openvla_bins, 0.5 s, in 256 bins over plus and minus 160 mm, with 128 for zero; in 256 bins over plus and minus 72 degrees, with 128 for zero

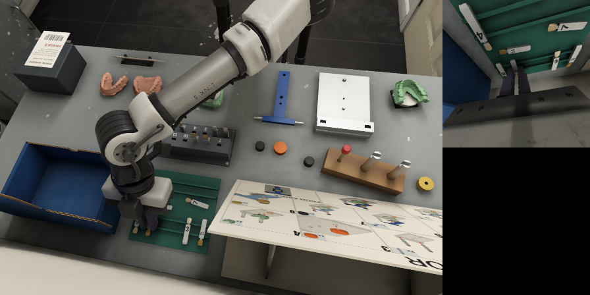R -144 149 590, 1 73 68, 98 13 -16, 9. Base. Camera 609, -9 -42 -90

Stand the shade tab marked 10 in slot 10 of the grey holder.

127 116 122 128 128 129 0 128 128 128
